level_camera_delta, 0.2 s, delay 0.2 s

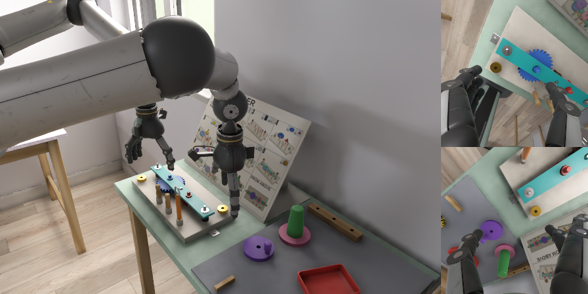R 19 498 687, 0 100 0, -16 0 99, 111, tips 0 -66 145, 23 99 132, 0 62 147, -23 100 131. L -208 512 878, -1 100 0, 90 1 -43, 112, tips 0 66 146, 23 -63 147, 0 -63 147, -23 -63 147. Base. Camera 1422, 0 47 88, 100 1 0

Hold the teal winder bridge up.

R498500499500535500473t500511500i500503497m500483499r500503497 L523500485499466501474t500489499i500517500m500517500r500517500 B500500500
